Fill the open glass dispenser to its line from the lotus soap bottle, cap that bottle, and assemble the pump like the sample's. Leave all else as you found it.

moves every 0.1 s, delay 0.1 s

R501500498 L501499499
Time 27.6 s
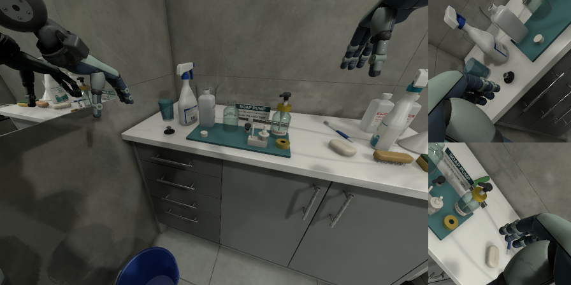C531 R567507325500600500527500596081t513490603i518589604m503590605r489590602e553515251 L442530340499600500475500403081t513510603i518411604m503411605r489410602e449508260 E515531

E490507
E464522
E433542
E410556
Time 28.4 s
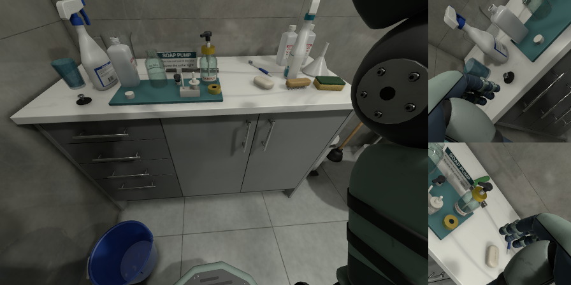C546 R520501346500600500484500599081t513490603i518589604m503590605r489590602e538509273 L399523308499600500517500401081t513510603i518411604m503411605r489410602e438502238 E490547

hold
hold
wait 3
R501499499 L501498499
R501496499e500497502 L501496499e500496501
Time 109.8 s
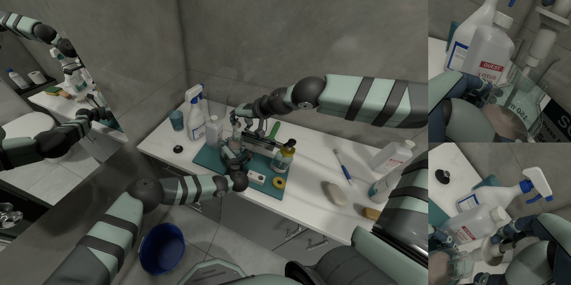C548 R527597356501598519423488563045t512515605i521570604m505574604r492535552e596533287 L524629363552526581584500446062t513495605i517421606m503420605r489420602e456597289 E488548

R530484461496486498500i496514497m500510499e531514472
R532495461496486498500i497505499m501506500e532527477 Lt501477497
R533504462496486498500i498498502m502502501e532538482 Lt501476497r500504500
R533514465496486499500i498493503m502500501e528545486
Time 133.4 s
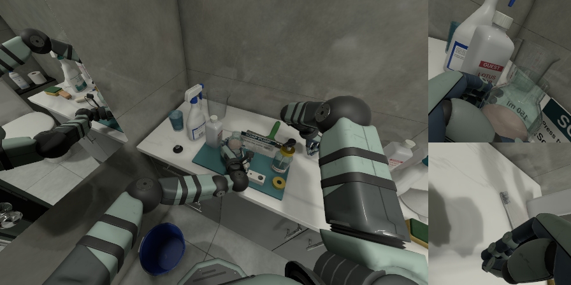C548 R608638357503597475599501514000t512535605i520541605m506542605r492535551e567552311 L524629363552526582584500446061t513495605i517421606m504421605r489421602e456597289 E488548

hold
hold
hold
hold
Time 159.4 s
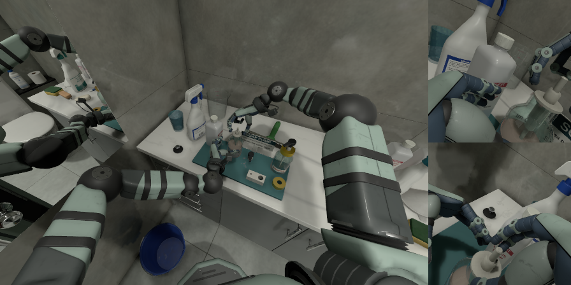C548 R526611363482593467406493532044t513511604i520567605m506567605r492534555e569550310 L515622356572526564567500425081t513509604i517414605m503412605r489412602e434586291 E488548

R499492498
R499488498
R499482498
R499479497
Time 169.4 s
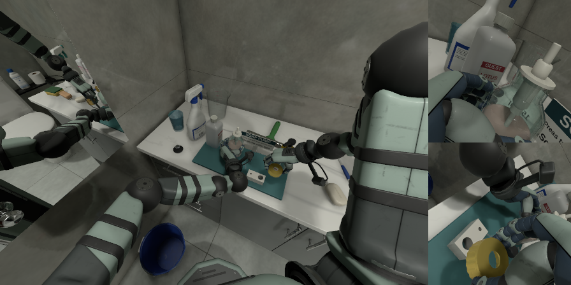C548 R556619326504600506410500543042t513513604i520568605m506567605r492534549e557516290 L524629363552525582584501446060t515495605i518423605m504422605r490423602e456597290 E488548

R472465526500485500500
R471470531500484501500
R470475534500484501500
R470481537500484501500r500501499
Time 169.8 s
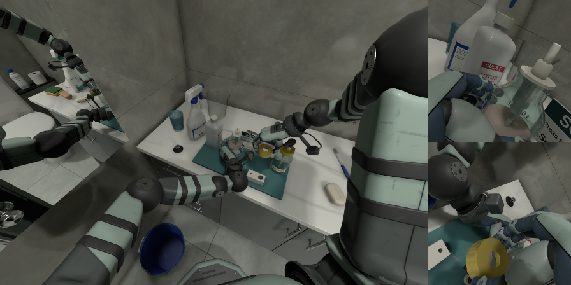C548 R545605337502600507403501523042t513513604i520568605m506567605r492535547e552513287 L524629363552525582584501446060t515495605i518423605m504422605r490423602e456597290 E488548

R470487539500484500500
R470493540501485500500
R472497538501486501500
R477499532501488501500
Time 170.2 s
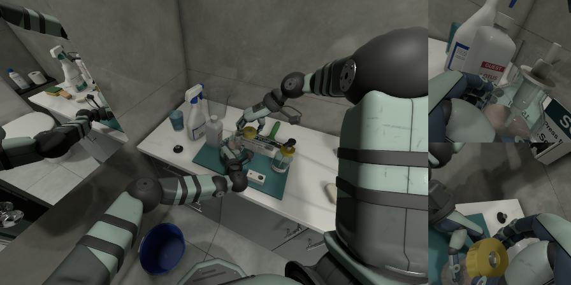C548 R533599353501600506400501500042t513513604i520568605m506567605r492536547e555522296 L524629363552525582584501446060t515495605i518423605m504422605r490423602e456597290 E488548

R483500524501491501500
R490500512
hold
hold
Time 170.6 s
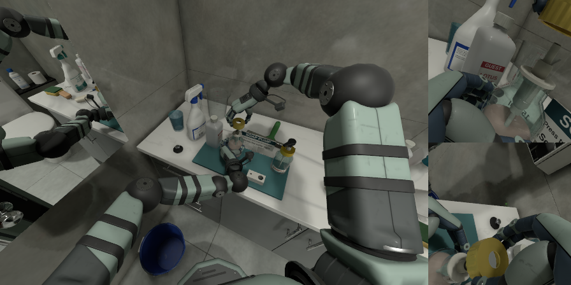C548 R526599363499600507401500487042t513513604i520568605m506567605r492536547e558534305 L524629363552525582584501446060t515495605i518423605m504422605r490423602e456597290 E488548

hold
hold
R499499499
hold
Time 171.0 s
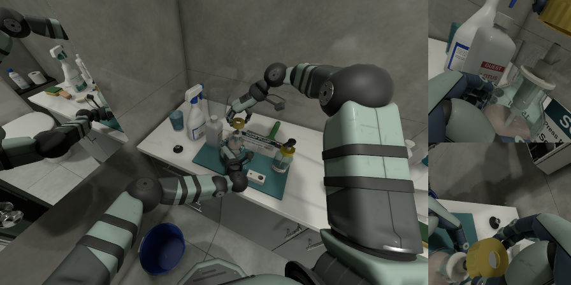C548 R526599363499600507401500487042t513513604i520568605m506567605r492536547e558534305 L524629363552525582584501446060t515495605i518423605m504422605r490423602e456597290 E488548

hold
hold
R501503498
R501506498
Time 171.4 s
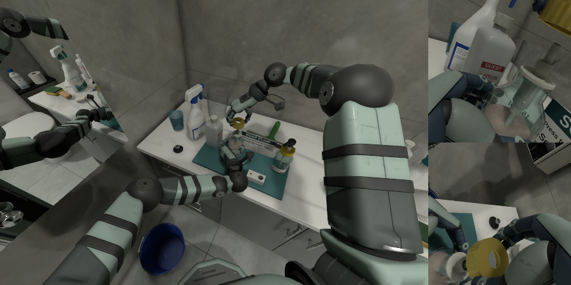C548 R526599364499600507401500487042t513513604i520568605m506567605r492536547e558534305 L524629363552525582584501446060t515495605i518423605m504422605r490423602e456597290 E488548

R501509498
R500510498
R500513499
R499514499
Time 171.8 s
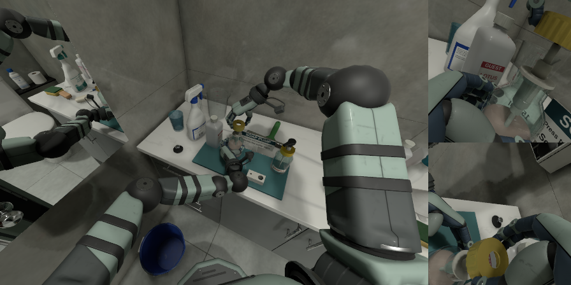C548 R526603363499600507401500487042t513513604i520568605m506567605r492536547e558535305 L524629363552525582584501446060t515495605i518423605m504422605r490423602e456597290 E488548

R499514499
R499513498
R499511498
R499507499
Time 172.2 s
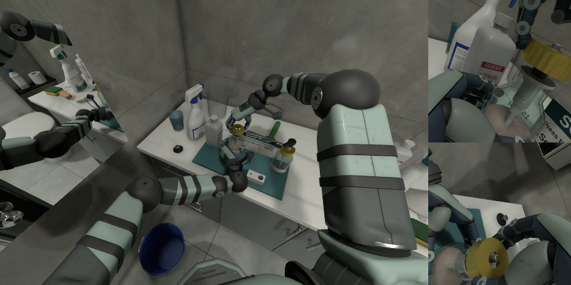C548 R526609363499600507401500487042t513513604i520568605m506567605r492536547e557537307 L524629363552525582584501446060t515495605i518423605m504422605r490423602e456597290 E488548

R500505499
R500505499
R499505498
R499504499
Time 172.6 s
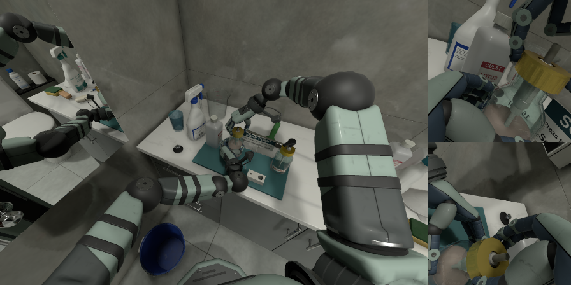C548 R526612363499600507401500487042t513513604i520568605m506567605r492536547e556538307 L524629363552525582584501446060t515495605i518423605m504422605r490423602e456597290 E488548

hold
hold
hold
hold
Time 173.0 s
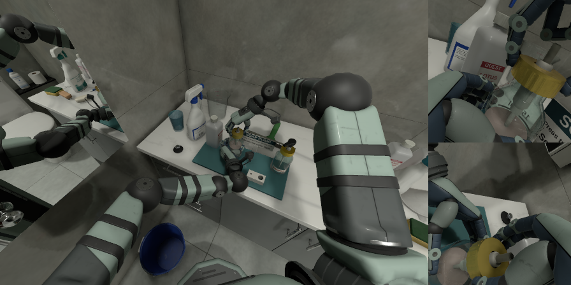C548 R526613363499600507401500487042t513513604i520568605m506567605r492536547e556538308 L524629363552525582584501446060t515495605i518423605m504422605r490423602e456597290 E488548

hold
hold
hold
hold
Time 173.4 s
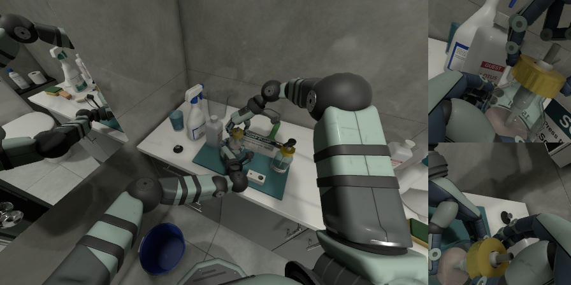C548 R526613363499600507401500487042t513513604i520568605m506567605r492536547e556538308 L524629363552525582584501446060t515495605i518423605m504422605r490423602e456597290 E488548

R499500498500521500500t501518496i499490498r500501500
R500500498500542499500t501519496i499489498
R501500498500553499500t502520496m499490498
R502500499501554499500
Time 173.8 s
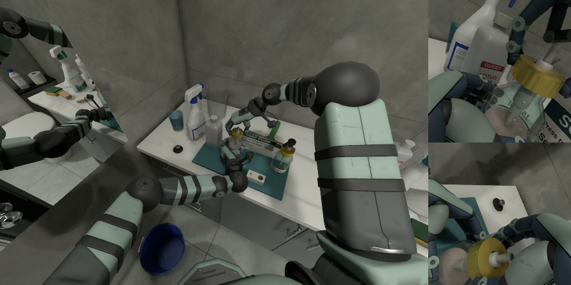C548 R526613363502600506403500525042t511513604i520567605m506568605r492536546e547527300 L524629363552525582584501446060t515495605i518423605m504422605r490423602e456597290 E488548

R502500499501554499500
R502500499501554499500
R502500499501554500500e465489476
R502500499501554500500e480492482
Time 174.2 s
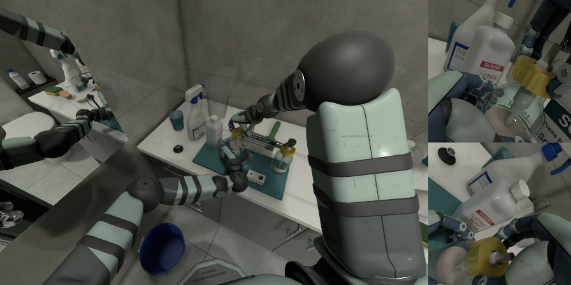C548 R526613363506600504440500580042t513514604i520568605m505568605r492537547e536520291 L524629363552525581584501446060t515495605i518423605m504422605r490423602e456597290 E488548

R502499499501554500500e487497491
R501499499500555500500e488505500
R500499499500555500500e487514510
R500499499501555500500e484521515
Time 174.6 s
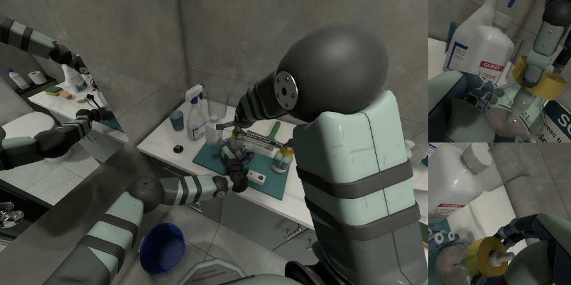C548 R527613363507600499513501599042t514513604i520568605m505567605r492537547e529518286 L525629363552525581584501446060t514495605i519423605m504422605r490423602e457597290 E488548

R500499499501555500500e483529521
R500499498500556500500
R500499498500556500500
R499500498500552500500t499520496m500491498
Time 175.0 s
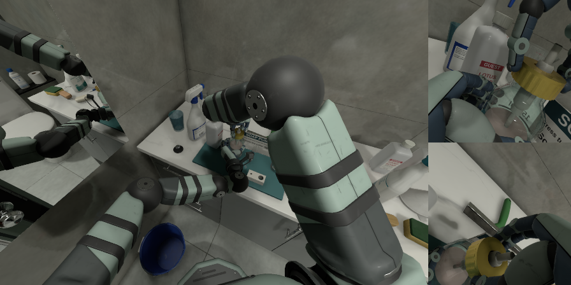C548 R527613363504600494579500562042t514513604i520567605m505567605r492537547e522528293 L525629363553525581584501446060t514496605i519423605m504422605r490423602e457597290 E488548

R498500497501533501500
R498499497501513501500
hold
hold
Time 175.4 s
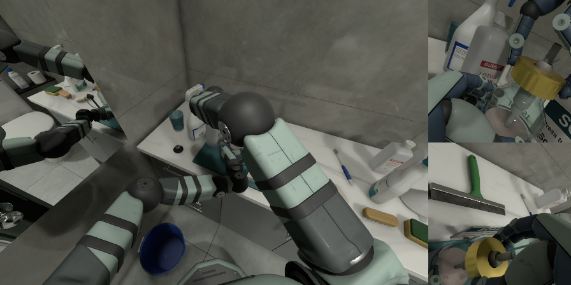C548 R527613363501600494598500518042t513512604i520567605m506566605r492537547e515541297 L525629362553525581584501446060t515496604i519423605m504423605r490424602e457597289 E488548

hold
hold
hold
R499500498t500511499i499495500m500495499
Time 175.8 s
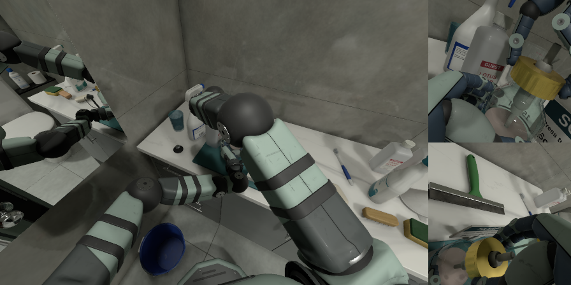C548 R527613363501600494598500517042t513512604i520567605m506566605r492537547e514542297 L524629363553525581584501446060t515496604i519423605m504423605r490424602e456597290 E488548

R499500499499498501500t500499500i500499500m500499500
R499500500499497501500i500501500m500501500
R499500500499496500500
R498501500500493500500t499500500i500501500m500501500
